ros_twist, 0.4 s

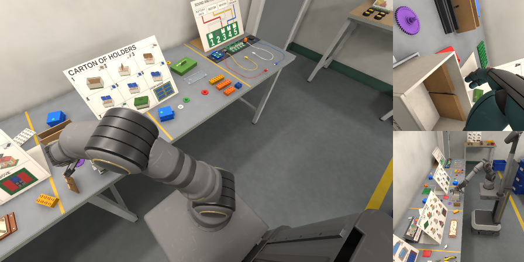R 487 172 881, -5 -47 -88, 100 1 -7, 81, tips 13 -25 95, 17 103 95, 3 103 97. Base. Head -40 55. Camera -5 113 1467, 44 -37 -82, -64 -77 0

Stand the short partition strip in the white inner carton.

twist: {linear: {x: 0.003, y: 0.013, z: 0.029}, angular: {x: 0.00, y: 0.00, z: 0.00}}
gripper: {position: 0.081}
thumb: {thumb_x: 0.000, thumb_y: 0.000, thumb_z: 0.000}
index: {index_x: 0.000, index_y: 0.000, index_z: 0.000}
middle: {middle_x: 0.000, middle_y: 0.000, middle_z: 0.000}
cmd_vel: {linear: {x: 0.000, y: 0.000}, angular: {z: 0.000}}
head: {pan: 0.00, tilt: 0.00}
